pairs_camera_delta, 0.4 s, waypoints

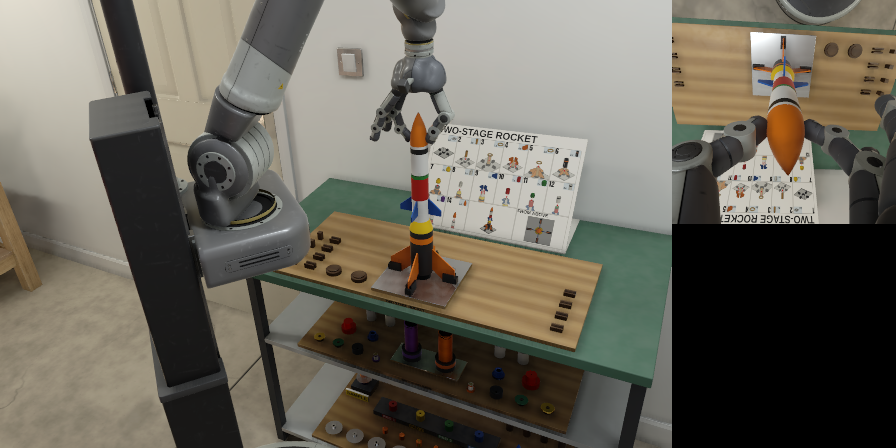R 185 -199 1330, 8 86 51, -87 -20 46, 30, tips 0 -26 174, 30 95 176, 0 27 177, -30 95 176. Base. Camera 912, -9 -86 -50

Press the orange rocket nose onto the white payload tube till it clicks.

position x=+1 y=+2 z=+1 grip=+4 thumb thumb_x=+0 thumb_y=-3 thumb_z=+0 index index_x=+0 index_y=+0 index_z=+0 middle middle_x=+0 middle_y=+2 middle_z=+0 ring ring_x=+0 ring_y=+1 ring_z=+0 | base forward=+0 left=+0 turn_left=+0.0
